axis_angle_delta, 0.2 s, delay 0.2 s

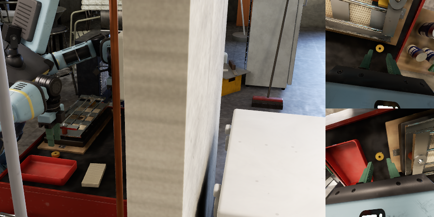R 380 -221 70, 1 0 -100, -1 100 0, 39. L 488 162 75, -1 -1 -100, 0 100 -1, 39. Base. Camera 1052 -1462 798, -20 89 -40, 98 22 1

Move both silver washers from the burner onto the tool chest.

right position: -0.2 5.6 5.4; rotation: -0.80 0.53 0.27 0.1
left position: -7.0 0.2 4.9; rotation: 0.57 0.82 0.10 0.1
base: 0.0 0.0 0.0
